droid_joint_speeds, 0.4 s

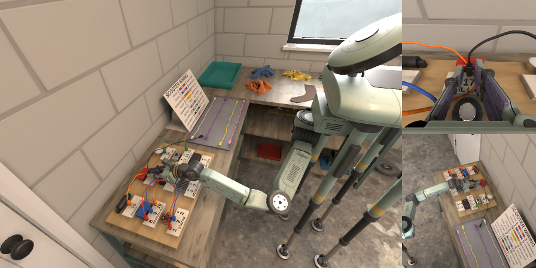R joints -80 68 75 91 125 37 -13, 902 334 65, 93 4 -36, 4 -100 -1, 20. Torso joints 582. Base. Camera 439 808 812, 28 -71 -64, -94 -33 -5

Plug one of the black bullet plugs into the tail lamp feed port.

[0.05, 0.04, -0.03, -0.05, -0.03, 0.01, 0.01, 0.83, 0.000, 0.000, 0.000, 0.000]
